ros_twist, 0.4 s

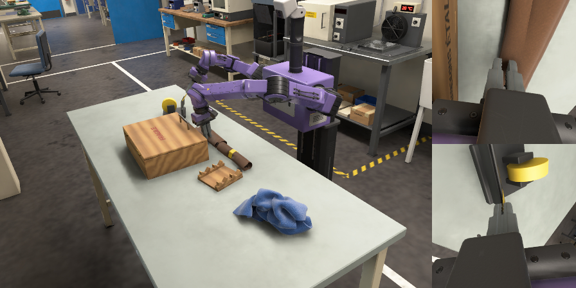R 455 -389 1002, 55 -24 -80, 74 -31 60, 1. L 536 -20 916, -12 0 -99, -99 -3 12, 9. Base. Camera 1118 1264 1644, -38 -79 -48, -88 47 -8

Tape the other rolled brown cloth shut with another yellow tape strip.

right_twist: {linear: {x: 0.018, y: -0.008, z: 0.008}, angular: {x: 0.08, y: 0.18, z: 0.00}}
right_gripper: {position: 0.000}
left_twist: {linear: {x: 0.000, y: 0.000, z: 0.000}, angular: {x: 0.00, y: 0.00, z: 0.00}}
left_gripper: {position: 0.009}
cmd_vel: {linear: {x: 0.000, y: 0.000}, angular: {z: 0.000}}
